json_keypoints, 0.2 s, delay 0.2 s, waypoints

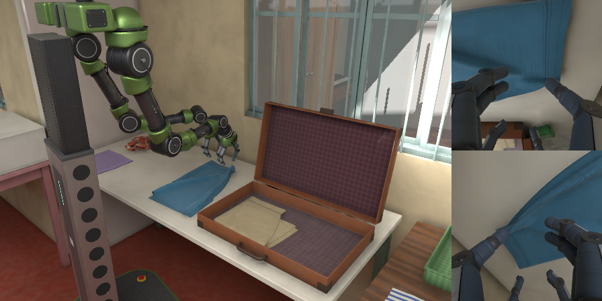R 612 -64 902, 0 11 -99, -100 5 0, 49, tips 0 -34 146, 12 32 147, -12 32 147. L 612 64 901, -1 -11 -99, 100 5 -1, 49, tips 0 34 145, 12 -33 146, -12 -32 147. Base. Camera -448 -1458 1699, 55 74 -39, 79 -61 -2
{"right": {"points": [611.1, -77.7, 1021.6, 646.2, -66.4, 902.3, 577.1, -62.6, 902.4], "thumb": [0.0, -33.8, 145.5], "index": [11.5, 32.5, 146.6], "middle": [-11.5, 32.4, 146.7]}, "left": {"points": [612.9, 77.3, 1020.8, 646.6, 65.7, 901.1, 577.5, 62.3, 901.9], "thumb": [0.0, 33.8, 145.4], "index": [11.5, -32.5, 146.4], "middle": [-11.5, -32.4, 146.7]}, "base": [0.0, 0.0, 0.000]}

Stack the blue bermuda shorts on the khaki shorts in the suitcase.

{"right": {"points": [611.1, -77.2, 1021.8, 646.0, -65.9, 902.5, 577.3, -62.1, 902.5], "thumb": [0.0, -34.0, 145.5], "index": [11.5, 32.7, 146.6], "middle": [-11.5, 32.7, 146.8]}, "left": {"points": [612.3, 77.1, 1021.1, 646.4, 66.1, 901.4, 577.1, 62.1, 902.2], "thumb": [0.0, 33.3, 145.4], "index": [11.5, -32.8, 146.4], "middle": [-11.5, -32.0, 146.7]}, "base": [14.1, -25.6, 0.099]}
